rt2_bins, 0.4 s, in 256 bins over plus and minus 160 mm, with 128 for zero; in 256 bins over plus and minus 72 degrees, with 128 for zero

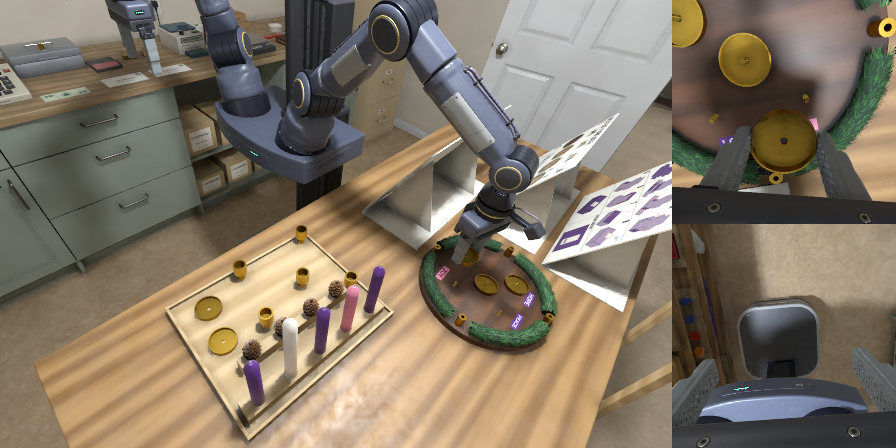R 373 -57 336, 0 0 -100, 0 -100 0, 110. L 81 711 105, 0 0 -100, 96 -27 0, 52. Base. Camera 667 812 643, -55 -46 -69, -70 71 9

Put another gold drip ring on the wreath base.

0 127 128 128 128 128 128 0 73 134 106 128 128 128 157 128 128 128
